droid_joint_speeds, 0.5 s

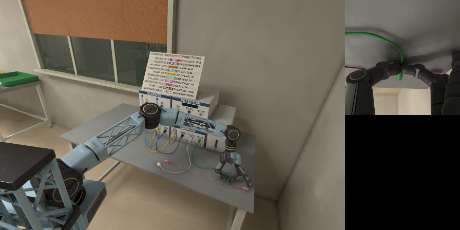R joints 26 77 -75 70 54 76 5, 422 -726 11, -31 -7 -95, -5 -99 9, 0, tips 0 -14 157, 30 111 168, 0 7 159, -30 106 171. Torso joints 395. Base. Camera -340 -492 774, 88 13 -45, 16 -99 4

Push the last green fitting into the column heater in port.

[0.00, -0.05, -0.05, -0.02, -0.01, 0.08, -0.02, 1.00, 0.000, -0.002, 0.000, 0.000, -0.008, 0.006, 0.000, 0.003, 0.003, 0.000, -0.018, 0.009, 0.002, 0.000, 0.000, 0.000]
